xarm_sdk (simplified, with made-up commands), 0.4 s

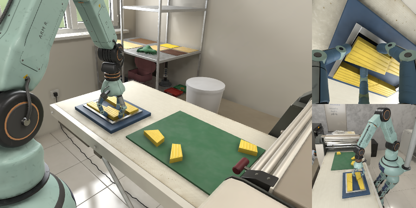R 404 136 44, 2 1 -100, 5 100 1, 55, tips 0 -36 146, 31 18 146, -31 18 146. Base. Camera -151 -505 495, 71 55 -44, 62 -78 4
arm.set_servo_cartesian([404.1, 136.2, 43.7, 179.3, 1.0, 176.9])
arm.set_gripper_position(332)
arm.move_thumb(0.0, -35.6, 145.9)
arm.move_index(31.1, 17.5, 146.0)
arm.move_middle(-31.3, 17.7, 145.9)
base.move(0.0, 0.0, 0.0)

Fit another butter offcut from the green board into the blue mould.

arm.set_servo_cartesian([398.6, 136.0, 42.3, 179.3, 1.1, 176.9])
arm.set_gripper_position(242)
arm.move_thumb(0.0, -32.5, 145.0)
arm.move_index(26.7, 15.0, 144.8)
arm.move_middle(-26.9, 15.1, 144.7)
base.move(-0.1, 0.0, 0.0)
